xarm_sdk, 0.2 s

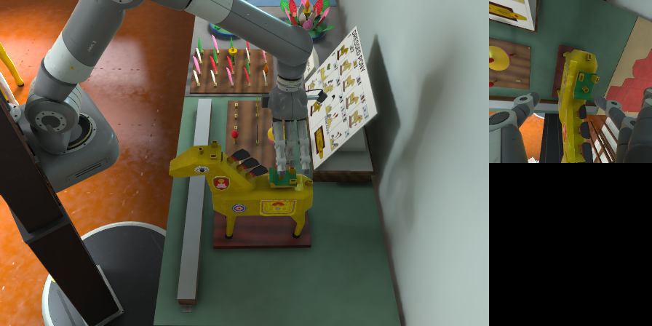R 519 -324 335, -16 -14 -98, -42 -89 19, 102, tips 0 -69 176, 30 125 157, 0 56 178, -30 125 157. Base. Camera -23 -949 1266, 35 52 -78, 82 -57 -1
arm.set_servo_cartesian([519.0, -323.8, 335.0, 168.8, 4.6, -26.2])
arm.set_gripper_position(568)
arm.move_thumb(0.0, -68.8, 176.3)
arm.move_index(30.3, 125.0, 156.7)
arm.move_middle(0.0, 56.3, 178.1)
arm.move_ring(-30.3, 124.6, 156.8)
base.move(0.0, 0.0, 0.0)

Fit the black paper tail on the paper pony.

arm.set_servo_cartesian([552.9, -285.6, 338.9, 168.2, 5.4, -17.4])
arm.set_gripper_position(463)
arm.move_thumb(0.0, -59.8, 175.8)
arm.move_index(30.3, 124.8, 156.4)
arm.move_middle(0.0, 44.3, 178.1)
arm.move_ring(-30.3, 123.6, 157.5)
